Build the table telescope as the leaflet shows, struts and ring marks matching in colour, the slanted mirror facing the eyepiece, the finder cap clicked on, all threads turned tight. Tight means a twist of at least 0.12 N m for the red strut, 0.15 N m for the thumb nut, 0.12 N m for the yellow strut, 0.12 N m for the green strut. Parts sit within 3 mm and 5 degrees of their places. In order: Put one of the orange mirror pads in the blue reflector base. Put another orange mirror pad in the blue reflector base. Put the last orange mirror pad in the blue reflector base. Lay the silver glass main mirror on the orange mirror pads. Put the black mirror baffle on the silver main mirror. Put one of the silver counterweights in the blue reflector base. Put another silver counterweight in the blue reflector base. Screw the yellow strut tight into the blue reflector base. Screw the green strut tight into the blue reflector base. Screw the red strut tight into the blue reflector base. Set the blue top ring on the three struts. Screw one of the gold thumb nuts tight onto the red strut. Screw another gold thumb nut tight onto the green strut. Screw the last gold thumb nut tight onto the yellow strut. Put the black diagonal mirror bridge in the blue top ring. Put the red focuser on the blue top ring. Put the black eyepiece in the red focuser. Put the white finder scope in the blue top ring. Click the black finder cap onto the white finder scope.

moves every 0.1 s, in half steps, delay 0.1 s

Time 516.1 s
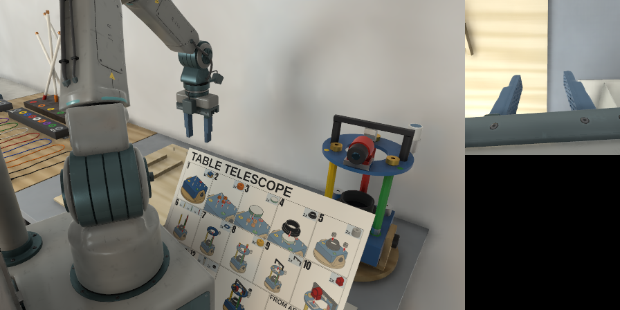C527 R473607478500600501585500448054e440495416

R399538527e447524515
R397538526e444528516
R397540526e447528515
R398540524e448530514
R399540522
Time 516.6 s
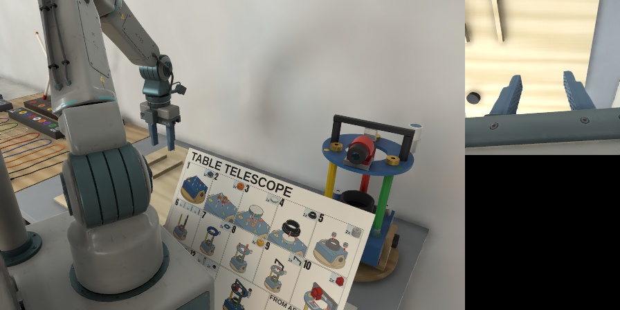C527 R446617485500600501585500448054e426502420

R397540521
R398542519
R397544517
R398544515
R398544510
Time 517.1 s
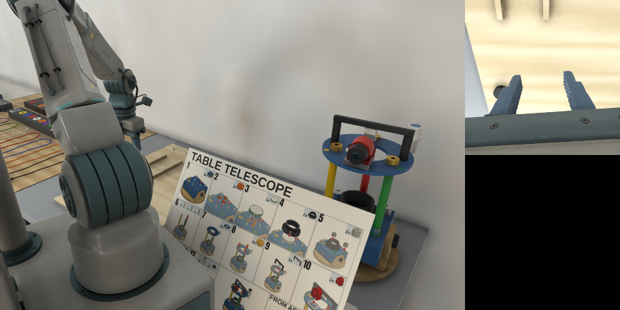C527 R418628490500600501585500448054e412512423

R400546507
R401548501e445548498
R410548492e446546495
R426542482
R450532474
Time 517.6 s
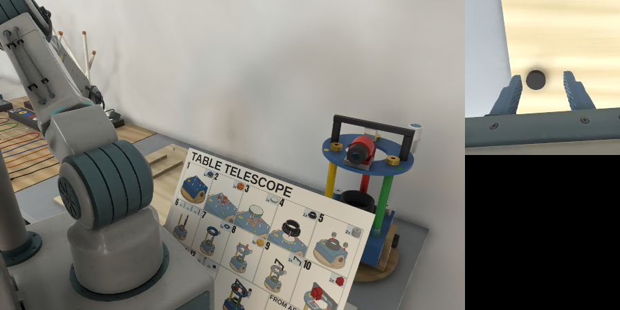C527 R393641490500600501585500448054e398524424

R473520477
R491510486
hold
hold
hold
R502520501
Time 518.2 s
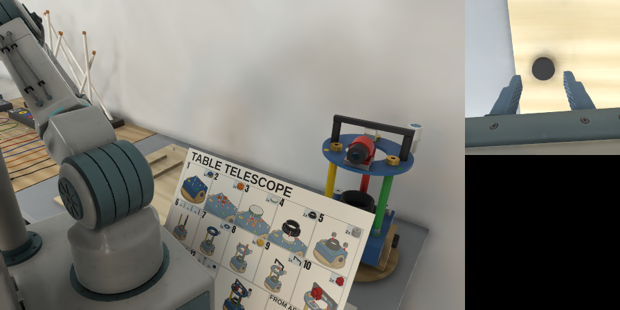C527 R388644487500600501585501447054e394526422

R502540501
R502548501
R502538501
R501522498
hold
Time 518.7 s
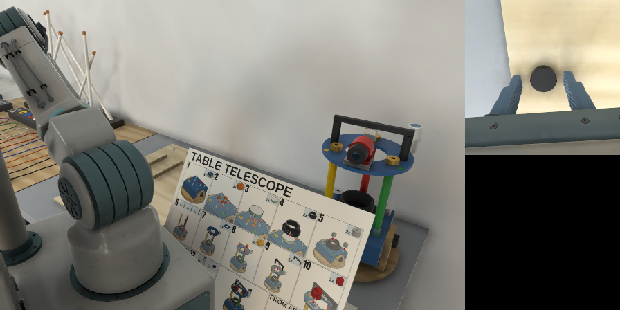C527 R388653487500600501585501448054e394532425

hold
hold
R500498500500498500470
hold
R500500500500500500500
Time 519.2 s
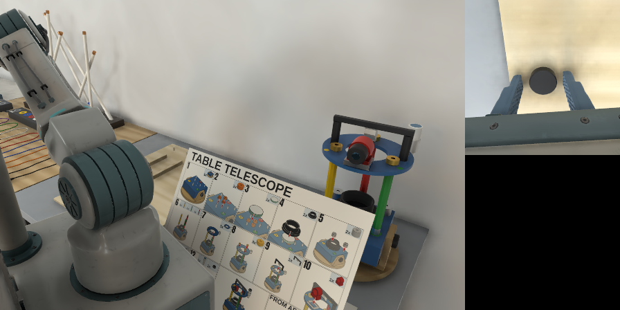C527 R388654487500600501586501448037e394532426

hold
R507488499
R520468501
R544452498
R572446492
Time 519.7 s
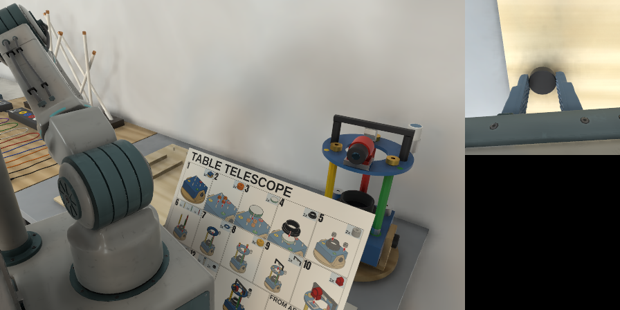C527 R390650487500600501585501448034e395530425

R595448486e547442492
R603450483e549444492
R605452480
R603452479
R604452477
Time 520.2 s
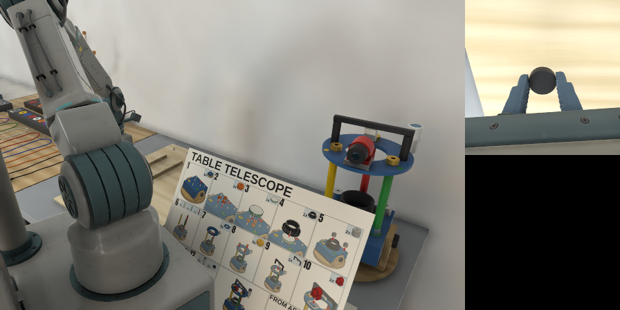C527 R416636483500600501585501448034e407515423

R603454479
R606454478
R606456478
R606456478e551466484
R604456477e548470484
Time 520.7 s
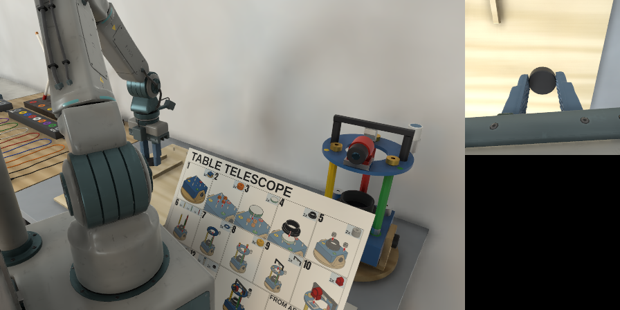C527 R443624477500600501585501448034e424503420

R604456477e551472484
R606456478e551474484
R605458475e549478483
R605458475e548480484
R605458475e548484486
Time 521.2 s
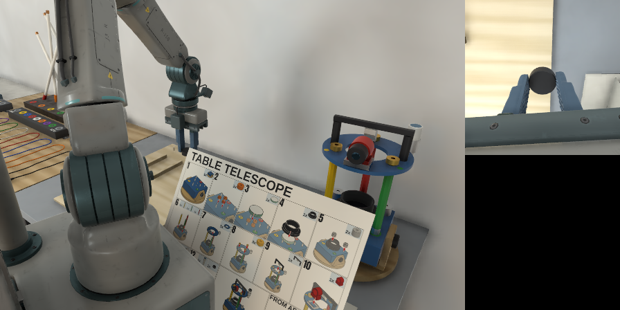C527 R471613471500600501585501448034e437495415

R605458475e545486487
R605458475e544490489
R605458475e545494492
R605458475e543496495
R606460473
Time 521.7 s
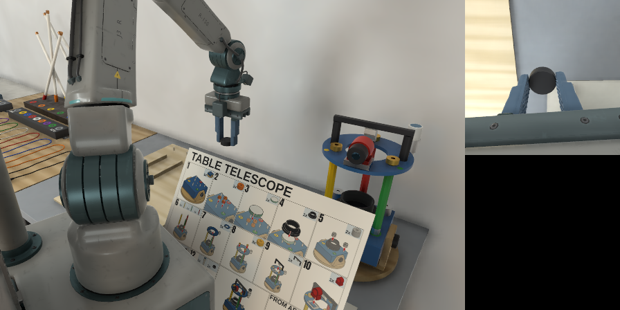C527 R499602464500600501585500448034e450492412

R606460473
R606460473
R606460473
R606462473
R604462473e547516513
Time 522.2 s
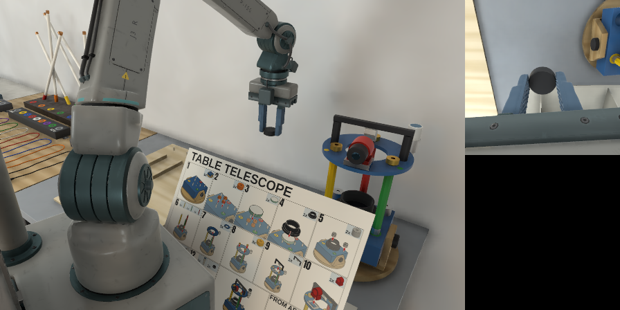C527 R527591457500600501585500448034e462492411

R605462471
R605462471
R607462472
R605464471
R605464471
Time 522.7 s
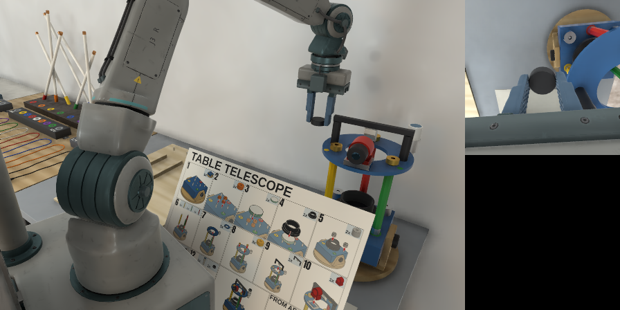C527 R555581449500600501585500448034e476497414

R607464467
R608466465e577542504
R605468466
R603470465
R602474460
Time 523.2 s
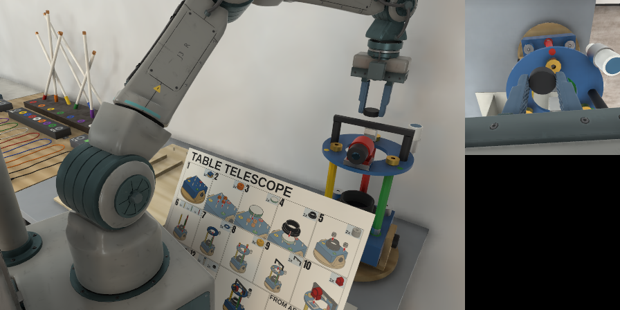C527 R583572441501600500585500448034e496507415

R597482456
R575496460
R542514470
R516518481
R504510493
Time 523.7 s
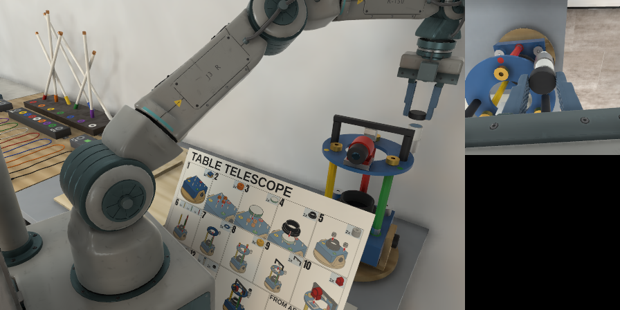C527 R601571431501600501585500448034e516519408

hold
hold
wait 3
R500502500
R500506500
R498508499
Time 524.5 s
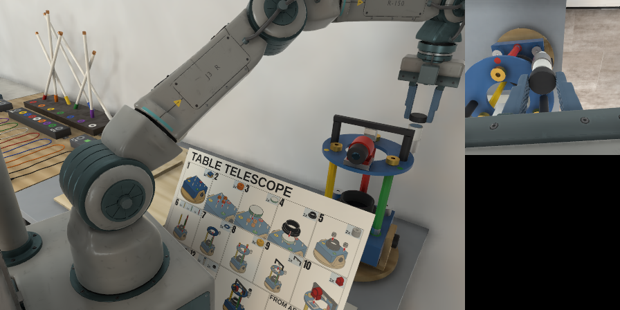C527 R602571431501600501585499448034e516519408

R498508499
R500508500
R500508500
R500510500
R500508500
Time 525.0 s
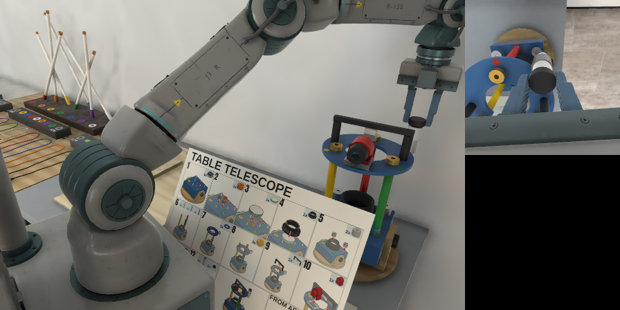C527 R602574431501600501585500448034e516519409

R500508500
R500510500
R499514502
R499510502
hold
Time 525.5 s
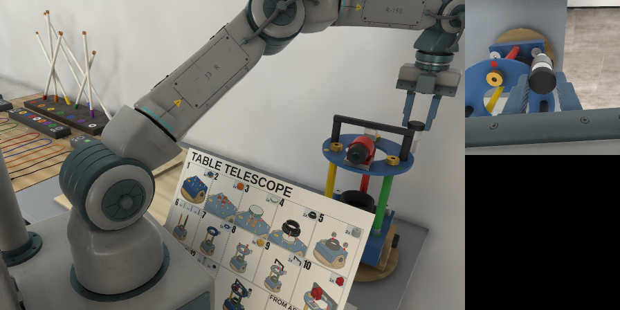C527 R601576431501600501585500448034e516520409

hold
R500504500500500500510
hold
hold
hold
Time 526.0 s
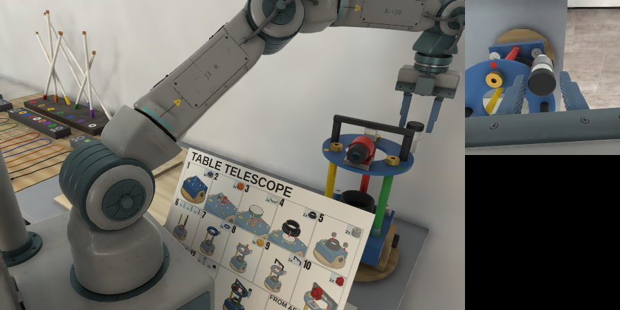C527 R601577431501600501585499448044e515519409

R500496500
R500482500
R500468500
R500472500
hold
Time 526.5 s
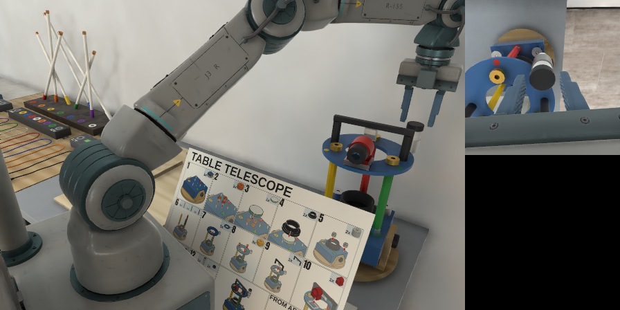C527 R601573431501600501585499448044e516519409

hold
hold
R500500500500500500469
hold
hold
hold
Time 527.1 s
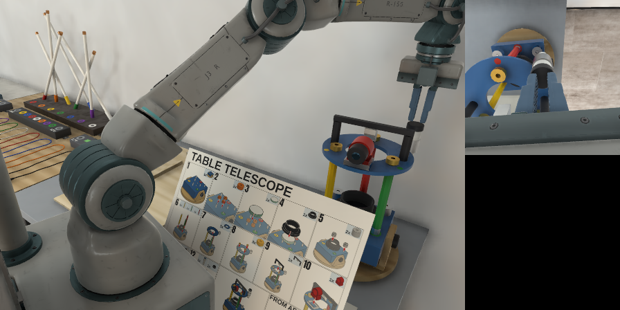C527 R601572431501600501585499448013e516519408

hold
R499508497
R499516497
R501520498
R500520500e498506513
R500530500499500502500
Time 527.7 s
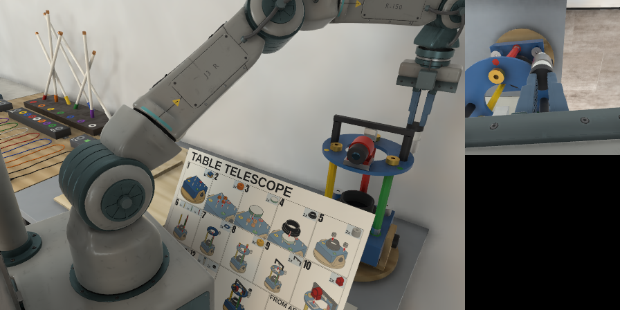C527 R601574430502600501585499448013e516519408

R500536500
R500538500
R500534500
R500524500
R500510500
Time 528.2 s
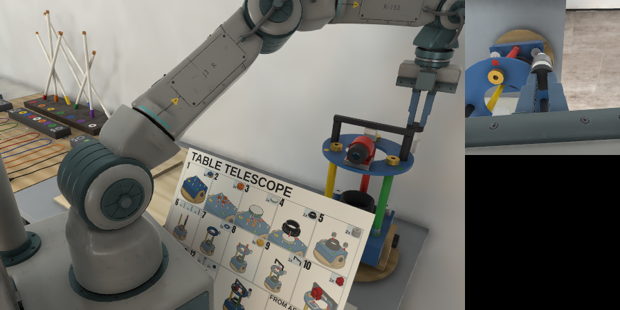C527 R601574430502600501585499448013e515519410

R500498500
R500488500
R500486500
hold
R500498500
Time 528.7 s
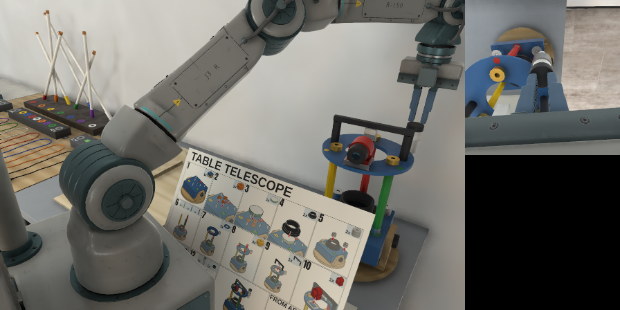C527 R601572430501600500585499448013e516520409

hold
R498496499500500500540
R490482493500500500540
R478466482500500500540
R459458466500500500527
R442462452
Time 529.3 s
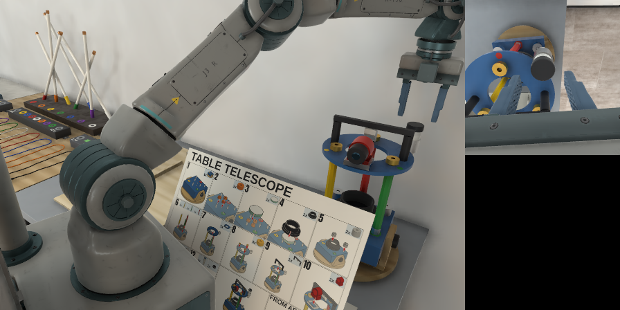C527 R599569429501600500585500448068e514516408

R428466443
R424470438
R423476436e422434469
R425482437e424442463
R428488443e431450460
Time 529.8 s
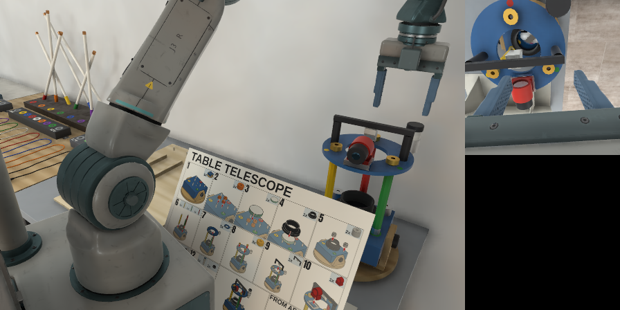C527 R582560414501600501585499448080e494497402

R437492447
R453502460
R467508472
R484508487
hold
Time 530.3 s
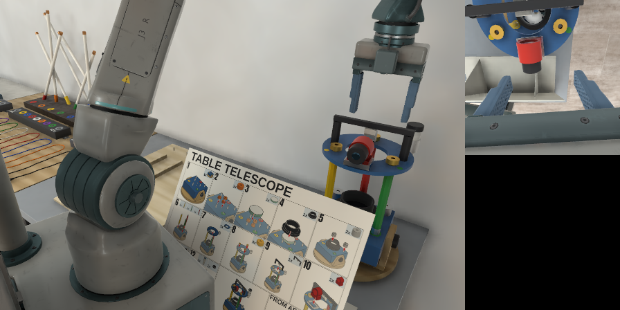C527 R567560402501600501585500448080e480487392

hold
hold
hold
hold
R500500500
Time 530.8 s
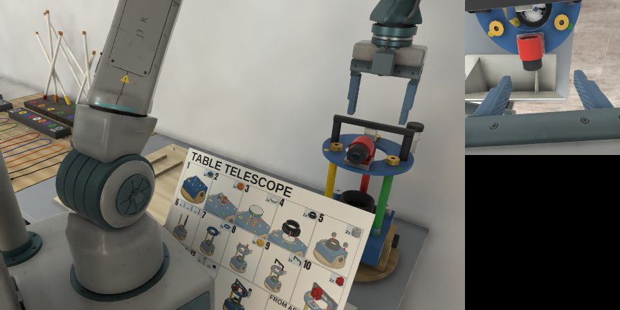C527 R566560402501600500585500448080e480487392

hold
hold
hold
hold
hold
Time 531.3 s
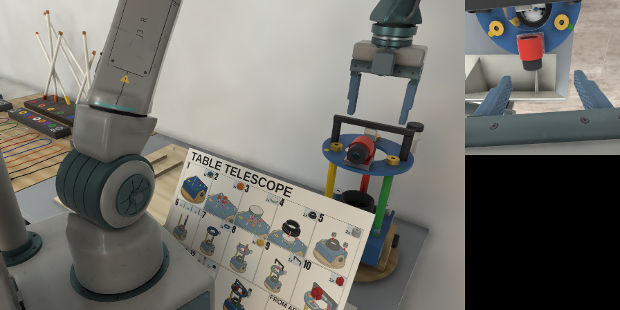C527 R566560402501600500585500448080e480487392

done
